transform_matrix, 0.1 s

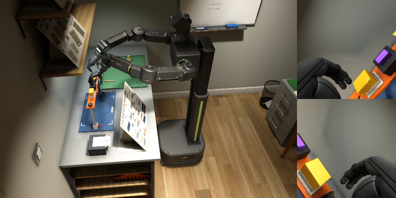R 710 2 306, 1 -2 -100, 97 22 1, 33, tips 13 17 105, 20 62 106, 6 63 106, -9 34 52, -18 33 48. L 677 202 335, 2 26 -96, -100 0 -2, 39, tips 12 -13 104, 20 -65 106, 6 -65 106, -9 -34 55, -18 -33 50. Base. Camera 419 1477 1386, -5 -72 -69, -100 9 -2
right matrix: -0.224 0.975 0.012 0.710 0.974 0.224 -0.023 0.002 -0.025 0.007 -1.000 0.306; gripper: 0.033; thumb: 0.013 0.017 0.105; index: 0.020 0.062 0.106; middle: 0.006 0.063 0.106; ring: -0.009 0.034 0.052; little: -0.018 0.033 0.048
left matrix: 0.003 -1.000 0.023 0.677 -0.965 0.003 0.264 0.202 -0.264 -0.023 -0.964 0.335; gripper: 0.039; thumb: 0.012 -0.013 0.104; index: 0.020 -0.065 0.106; middle: 0.006 -0.065 0.106; ring: -0.009 -0.034 0.055; little: -0.018 -0.033 0.050
base: 0.000 0.000 0.000

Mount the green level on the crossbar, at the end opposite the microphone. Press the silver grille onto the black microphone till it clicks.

right matrix: -0.223 0.975 0.020 0.673 0.974 0.224 -0.046 -0.008 -0.049 0.010 -0.999 0.343; gripper: 0.037; thumb: 0.013 0.015 0.105; index: 0.020 0.064 0.106; middle: 0.006 0.065 0.106; ring: -0.009 0.034 0.053; little: -0.018 0.033 0.050
left matrix: 0.003 -1.000 0.023 0.677 -0.964 0.003 0.265 0.202 -0.265 -0.024 -0.964 0.335
